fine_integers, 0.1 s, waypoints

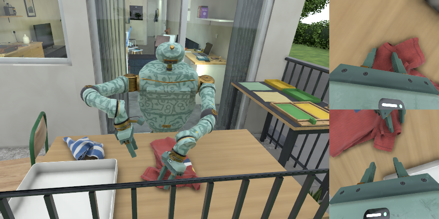R 629 -175 906, 8 33 -94, 100 -1 8, 50. L 709 -44 800, 22 -41 -88, -88 -47 0, 44. Base. Camera 1360 -95 1461, -90 6 -43, 4 100 4
62866,-17494,90575,-20663,-20752,-4443,5006,70925,-4393,80036,24278,-14578,6015,4382,0,0,0

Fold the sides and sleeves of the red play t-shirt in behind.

62867,-17496,90561,-20612,-20687,-4497,5006,70943,-4381,80011,24287,-14575,6019,4381,41,80,-3
